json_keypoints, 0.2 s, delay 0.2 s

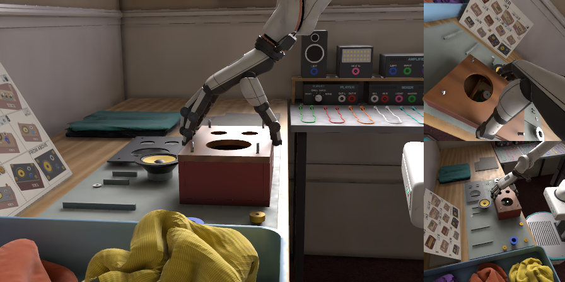R 530 -10 103, -1 1 -100, 99 16 -1, 136, tips 21 -28 169, 30 159 172, 6 158 173, -18 157 169, -40 150 144. Base. Camera 257 999 347, 29 -93 -23, -96 -29 -2
{"arm": {"points": [531.8, -10.8, 223.1, 453.2, -22.4, 103.9, 607.6, 2.1, 102.3], "thumb": [21.4, -27.6, 169.1], "index": [29.8, 158.7, 171.6], "middle": [5.8, 157.8, 173.1], "ring": [-17.7, 157.3, 168.5], "little": [-40.0, 150.2, 143.9]}, "base": [0.0, 0.0, 0.000]}

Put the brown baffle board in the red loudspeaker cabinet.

{"arm": {"points": [530.9, -11.5, 221.6, 452.5, -22.7, 102.2, 606.9, 1.3, 100.9], "thumb": [20.4, -21.6, 170.6], "index": [29.8, 152.2, 174.1], "middle": [5.8, 154.3, 174.1], "ring": [-17.7, 154.3, 170.0], "little": [-40.1, 150.7, 143.5]}, "base": [-0.1, -0.3, 0.000]}
